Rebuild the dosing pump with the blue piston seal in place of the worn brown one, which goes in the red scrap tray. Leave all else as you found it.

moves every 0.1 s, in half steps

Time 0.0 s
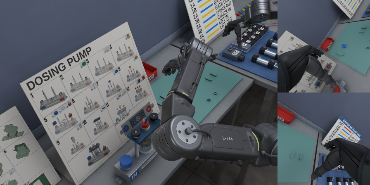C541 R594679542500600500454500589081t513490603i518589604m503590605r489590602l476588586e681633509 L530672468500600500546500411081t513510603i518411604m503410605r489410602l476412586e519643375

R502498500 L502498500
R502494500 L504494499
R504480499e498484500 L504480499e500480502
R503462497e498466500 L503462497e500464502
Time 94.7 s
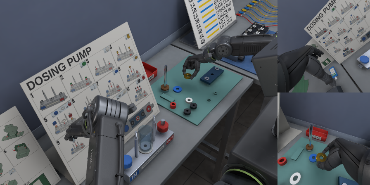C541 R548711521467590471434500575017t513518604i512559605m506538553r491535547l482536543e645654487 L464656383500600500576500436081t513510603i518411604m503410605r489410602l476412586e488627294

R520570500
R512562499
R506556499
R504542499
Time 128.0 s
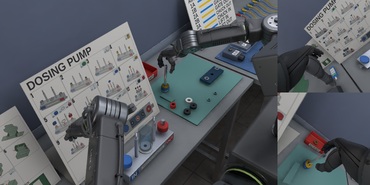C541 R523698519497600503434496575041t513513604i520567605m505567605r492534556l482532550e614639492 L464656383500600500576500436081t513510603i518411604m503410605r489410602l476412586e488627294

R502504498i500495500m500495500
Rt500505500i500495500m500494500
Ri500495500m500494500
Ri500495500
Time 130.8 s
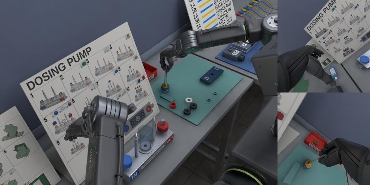C541 R523697519497600503434496575004t513530604i520546605m506547606r492534548l482534543e614639492 L463656383500600500576500436081t513510603i518411604m503410605r489410602l476412586e488627294

R497450478m499493497
R494436462500496500500r499501499
R488426445500494500500
R483420428500490500500e492462490
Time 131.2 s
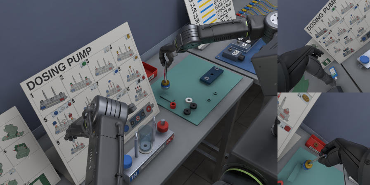C541 R522688514497600503433496574004t513530604i520546605m505547606r491535547l482535543e615636492 L464656383500600500576500436081t513510603i518411604m503410605r489410602l476412586e488627294

R479422412500488500500e483456487
R477426401500486500500e478454484
R476430395498486500500e474456483
R475432391500486500500
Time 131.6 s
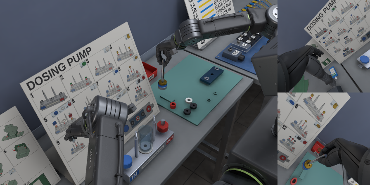C541 R518676498497600503427496569004t513530604i520546605m505547606r491536547l482535543e612629489 L464656383500600500576500436081t513510603i518411604m503410605r489410602l476412586e488627294

R474430389500486500500
R476432388500486498500
R476432388498486498500
R474434389498486500500e456448468
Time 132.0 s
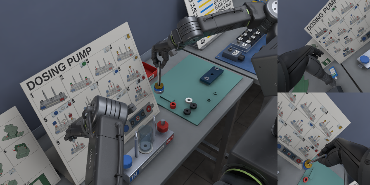C541 R513665479497600503422496562004t513530604i520546605m505547606r491536547l482535543e606621486 L463656383500600500576500436081t513510603i518411604m503410605r489410602l476412586e488627294

R474438389498486500500e458434456
R474442387500484500500e457434450
R473450383500484500500e455444450
R473458381500484500500e449456452
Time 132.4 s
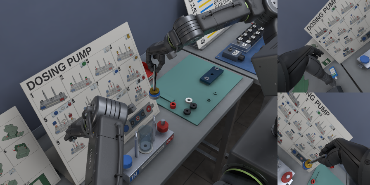C541 R508655460497600502417496555004t513530604i520546605m505547606r491536547l482535543e598611478 L463656383500600500577500436081t513510603i518411604m503410605r489410602l476412586e488627294

R473470383498484500500e445464454
R476484387498486500500t499511496i499496499m500493496e445472454
R478496396498486500500e448480458
R481508410500488500500
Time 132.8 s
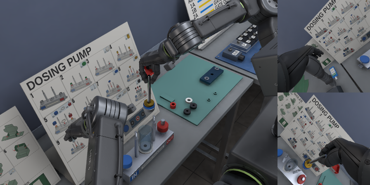C541 R502652441497600502412496548004t512530604i520546605m505547606r491536547l482535543e589605470 L463656383500600500576500436081t513510603i518411604m503410605r489410602l476412586e488627294

R485520430500490500500
R492532451
R496538470498496502500
R501538484
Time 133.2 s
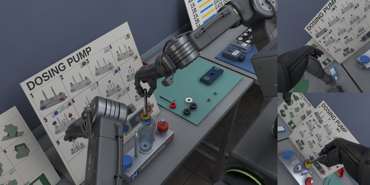C541 R500657431497600502410496544004t512530604i520546605m505547606r491536547l482535543e583605466 L463656383500600500576500436081t513510603i518411604m503410605r489410602l476412586e488627294

R503532493
R503522497
R504514499
hold
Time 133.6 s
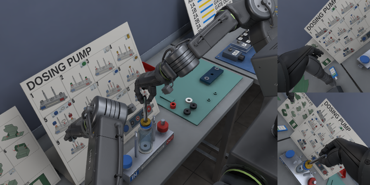C541 R500662430496600502410496544004t512530604i520546605m505547606r491536547l482535543e581606467 L463656383500600500576500436081t513510603i518411604m503410605r489410602l476412586e488627294

hold
hold
hold
hold
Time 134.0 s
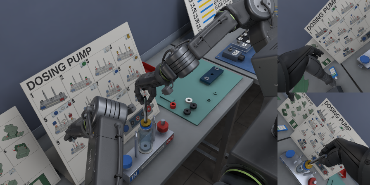C541 R500662430496600502410496544004t512530604i520546605m505547606r491536547l482535543e581606467 L463656383500600500576500436081t513510603i518411604m503410605r489410602l476412586e488627294

hold
R504498501
R505498503
hold
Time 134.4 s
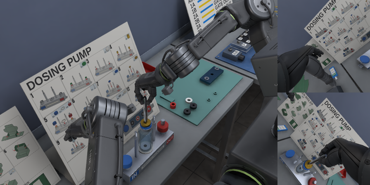C541 R500662430496600502410496544004t512530604i520546605m505547606r491536547l482535543e581606467 L463656383500600500576500436081t513510603i518411604m503410605r489410602l476412586e488627294

hold
hold
hold
R502504500
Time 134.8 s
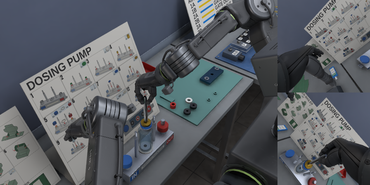C541 R500662430496600502410496544004t512530604i520546605m505547606r491536547l482535543e581606467 L463656383500600500576500436081t513510603i518411604m503410605r489410602l476412586e488627294

R502510502
R502520502
R502526502e492504500
R502538502
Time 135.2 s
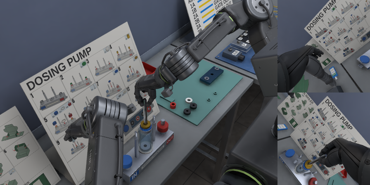C541 R499665430496600501410496544004t512530604i520546605m505547606r491536547l482535543e580607467 L463656383500600500576500436081t513510603i518411604m503410605r489410602l476412586e488627294

R504548499
R504560499
R504566499
R502564502
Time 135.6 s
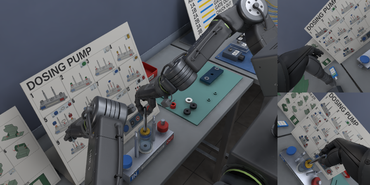C541 R499675430496600502410496544004t512530604i520545605m505547606r491536547l482535543e577610468 L463656383500600500576500436081t513510603i518411604m503410605r489410602l476412586e488627294

R504556501e478520503
R504544499e482516500
R504532499e485512499
R504518499
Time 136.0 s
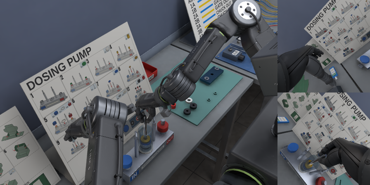C541 R499684430496600502410496544004t512530604i520545605m505547606r491536547l482535543e574613469 L463656383500600500576500436081t513510603i518411604m503410605r489410602l476412586e488627294

R504508499
hold
hold
hold
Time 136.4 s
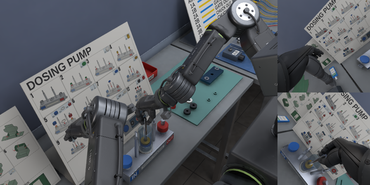C541 R500686430496600502410496544004t512530604i520545605m505547606r491536547l482535543e573614469 L463656383500600500576500436081t513510603i518411604m503410605r489410602l476412586e488627294

R504500501t500509497i500498499m500495497
Rt500503499i500499500m500498499
R502500502t500499500i500501500m500501500
R502496500t500498500i500501500m500501500
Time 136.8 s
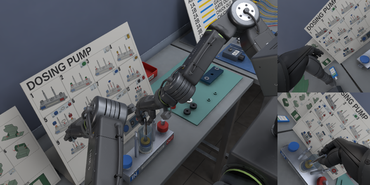C541 R500686430496600502410496544006t512528604i520546605m505548606r491536547l482535543e573614469 L463656383500600500576500436081t513510603i518411604m503410605r489410602l476412586e488627294

R502482500t500498500i500502500m500502500
R507466503t500498500i500503500m500502500
R519454523t500495500i500508500m500506500r500500501l500499501
R536454544502502498500t501489500i500512500m500511500r500498503
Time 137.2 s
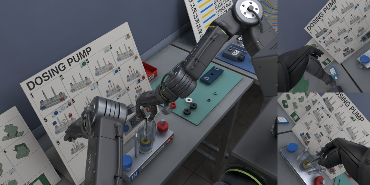C541 R501680432496600502410496544015t512524605i520551605m505552606r491535548l482535543e576613469 L463656383500600500576500436081t513510603i518411604m503410605r489410602l476412586e488627294

R554476570502504498500t501484500i500516500m500515500r500499505l500498504e573492538
R568502588502506498500t501483500i500518500m500518500r500499503
R576522598503506497500t500489500r500500502l501499505
R581530601503506497500t500495500r500500502
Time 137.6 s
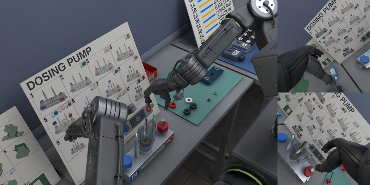C541 R510680444497600503411496546048t513508605i520569605m505570606r491534551l482533547e590613477 L463656383500600500576500436081t513510603i518411604m503410605r489410602l476412586e488627294

R581532603503506497500l501500503e603536550
R581532603503506497500r500500502e607538543
R581530603503506495500r500500502e610546538
R581530603503508495500e613570539
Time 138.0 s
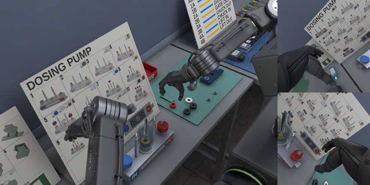C541 R525686464499600504413497549052t513507605i520571605m505572606r491534554l482533550e608620485 L463656383500600500576500436081t513510603i518411604m503410605r489410602l476412586e488627294

R581532603503508495500e612590536
R582534605503508497500r500500501e616596525
R582532605503506497500e612588509
R581532603503506497500e610586497
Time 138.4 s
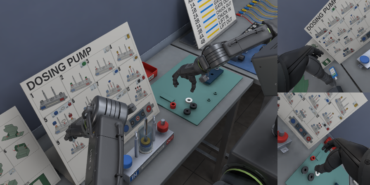C541 R539692482501600506415498553052t513507605i520571605m505572606r491534555l482533550e629635490 L464656383500600500576500436081t513510603i518411604m503410605r489410602l476412586e488627294

R581530603503506495500
R581532603505508495500
R581530603
R581532603505508497500
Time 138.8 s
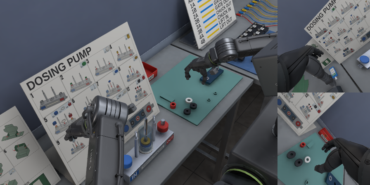C541 R553697500503600507417499556052t513507605i520571605m505572606r491534555l482533550e645648487 L464656383500600500576500436081t513510603i518411604m503410605r489410602l476412586e488627294

R581532603503506497500
R579530604503508497500
R579530604503506497500
R579530604503506497500
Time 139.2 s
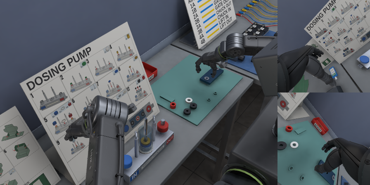C541 R567703518505600509419499559052t513507605i520571605m505572606r491534555l482533550e655656481 L464656383500600500576500436081t513510603i518411604m503410605r489410602l476412586e488627294

R579530604503506497500
R581530603503508495500
R579530604505508495500
R579530602
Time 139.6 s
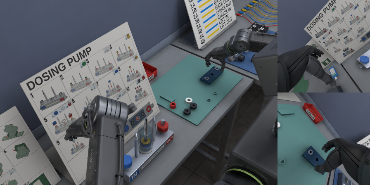C541 R580708536507599510421500562052t513507605i520571605m505572606r491534555l482533550e659659479 L464656383500600500576500436081t513510603i518411604m503410605r489410602l476412586e488627294

R574528597503506497500
R568526588503506497500
R551528565
R533528542
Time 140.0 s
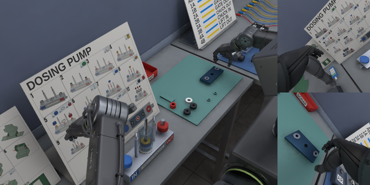C541 R592714550509599510423500564052t513507605i520571605m505572606r491534555l482533550e658658479 L464656384500600500576500436081t513510603i518411604m503410605r489410602l476412586e488627294

R516520519502502500500
R506510507
hold
hold
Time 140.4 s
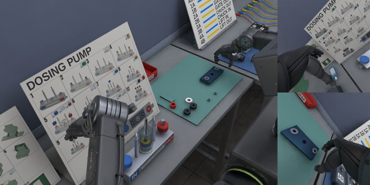C541 R593716552509599511424500564052t513507605i520571605m505572606r491534555l482533550e657658480 L464656383500600500576500436081t513510603i518411604m503410605r489410602l476412586e488627294

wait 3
R499496496
R497496497
hold
R499498496
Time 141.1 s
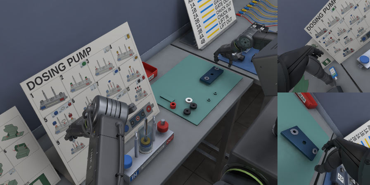C541 R592716552509599511423500564052t513507605i520571605m505572606r491534555l482533550e657658480 L464656383500600500576500436081t513510603i518411604m503410605r489410602l476412586e488627294

hold
hold
hold
R498510498
R498520498
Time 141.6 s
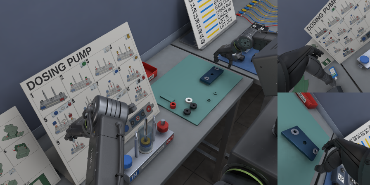C541 R592717552509599511424500564052t513507605i520571605m505572606r491534555l482533550e657658480 L464656383500600500576500436081t513510603i518411604m503410605r489410602l476412586e488627294

R496526499
R498524498
R499518496
R501512496
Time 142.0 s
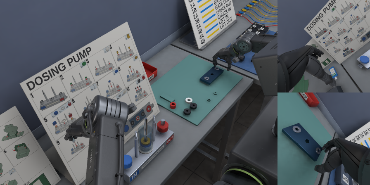C541 R592721552509599511424500564052t513507605i520571605m505572606r491534555l482533550e656658481 L464656384500600500576500436081t513510603i518411604m503410605r489410602l476412586e488627294

R503504493
R502500491
R504500489
R504500489
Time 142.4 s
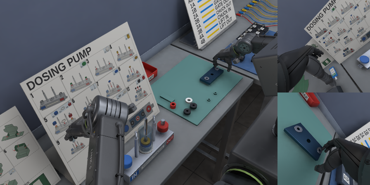C541 R592721550509599511424500564052t513507605i520572605m505572606r491534555l482533550e657658480 L464656383500600500576500436081t513510603i518411604m503410605r489410602l476412586e488627294

R502500491
hold
hold
hold
R503498495
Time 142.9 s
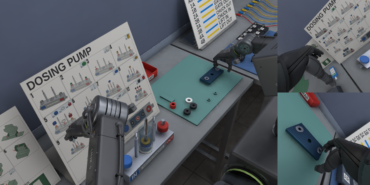C541 R592721550509599511424500564053t513507605i520572605m505572606r491534555l482533550e657658480 L464656383500600500576500436081t513510603i518411604m503410605r489410602l476412586e488627294

R503498493i500499500
hold
Ri501498501
Ri501498501
Ri501498500
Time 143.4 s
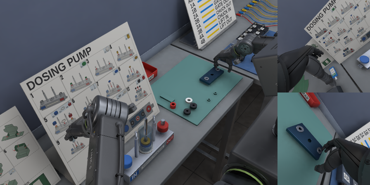C541 R592721549509599511424500564052t513507605i520571606m505572606r491534555l482533550e658659479 L464656383500600500576500436081t513510603i518411604m503410605r489410602l476412586e488627294

R502500498
hold
hold
Ri499501500
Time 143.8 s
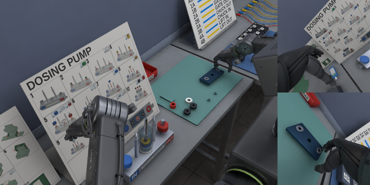C541 R592721549509599511424500564051t513507605i521570605m505572606r491534555l482533550e658659479 L464656383500600500576500436081t513510603i518411604m503410605r489410602l476412586e488627294

hold
hold
hold
Ri500501500
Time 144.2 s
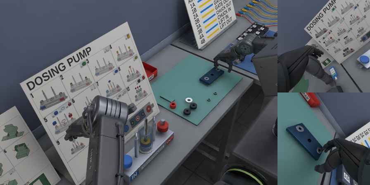C541 R592721549509599511423500564052t513507605i520571605m505572606r491534555l482533550e658659479 L464656383500600500576500436081t513510603i518411604m503410605r489410602l476412586e488627294

hold
Ri500501500
hold
hold
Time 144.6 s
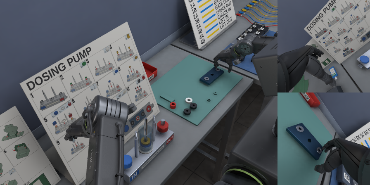C541 R592721549509599511423500564052t513507605i520572605m505572606r491534555l482533550e658659479 L464656383500600500576500436081t513510603i518411604m503410605r489410602l476412586e488627294

hold
R495488495
R487478488498502502500
R469474478493504506500
R450476468490506508500
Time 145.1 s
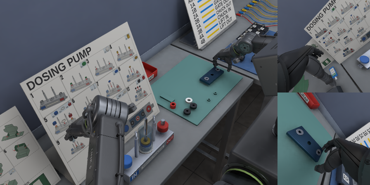C541 R590719548508599510424500565052t513507605i520572605m505572606r491534555l482533550e658659479 L464656384500600500576500436081t513510603i518411604m503410605r489410602l476412586e488627294

R436478460486506511500
R436484458486508513500
R450496466488506511500
R466508476491504508500
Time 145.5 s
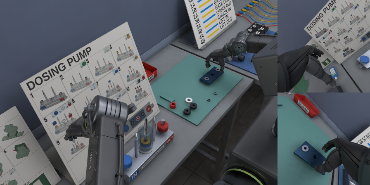C541 R581716542502600503427500568052t513507605i520572605m505572606r491534555l482533550e655657481 L464656383500600500576500436081t513510603i518411604m503410605r489410602l476412586e488627294

R485510487
hold
hold
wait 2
Rt500498500i500502501m500501500r500499501
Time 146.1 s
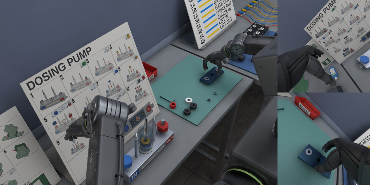C541 R578718540500600500427500569052t513507605i520572605m505572606r491534555l482533550e654657482 L464656383500600500576500436081t513510603i518411604m503410605r489410602l476412586e488627294

Rt500493500i499508501m499505500r500497510l500499503
Rt500487500i498513500m499511500r499510534l500500522
Rt500485499i498514498m498515500r498533545l498520539
R500498498t500489498m499513499r498555536l494549534
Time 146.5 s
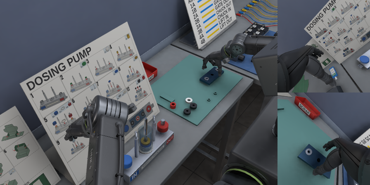C541 R578718540500600500427500569076t513495605i518585606m504582606r491540587l482532571e654657482 L464656383500600500576500436081t513510603i518411604m503410605r489410602l476412586e488627294

Rm499508499r499544516l492555515
Rr500526502l496538498
Rr500512498l500514495
Rl501504498
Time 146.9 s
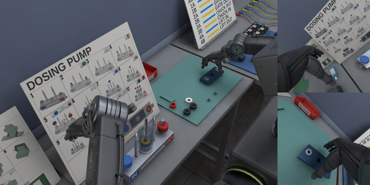C541 R577718540500600500427500569081t513490603i518587605m503590605r490586603l476586587e654657482 L464656383500600500576500436081t513510603i518411604m503410605r489410602l476412586e488627294

Rl500502499
hold
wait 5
R502508498t500505501i500496500m500495500r500496500l500497502
R502518498500498500500m500494500r500495500
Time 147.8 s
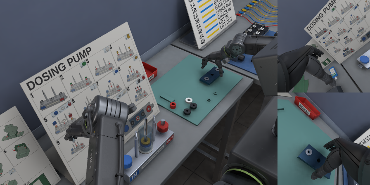C541 R577718540500600500427500569081t513490603i518586605m503589605r489589602l476588586e654657482 L464656383500600500576500436081t513510603i518411604m503410605r489410602l476412586e488627294

R502526498t500505501i500499500m500499500r500495500l500496502
R502528500t500512502i500499500m500499500
R502526498t500501500i500503498m500499500
R502520498t500499500
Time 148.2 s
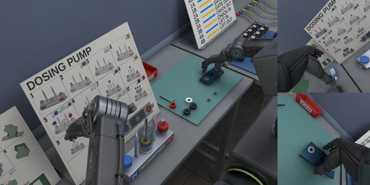C541 R578723540500600500427500568070t513500605i517579607m504586605r489584602l476584588e653657483 L464656383500600500576500436081t513510603i518411604m503410605r489410602l476412586e488627294

R502512498i500504498m500498500
hold
hold
hold
R500502498t500503500i500505498m500497500r500498500l501488504
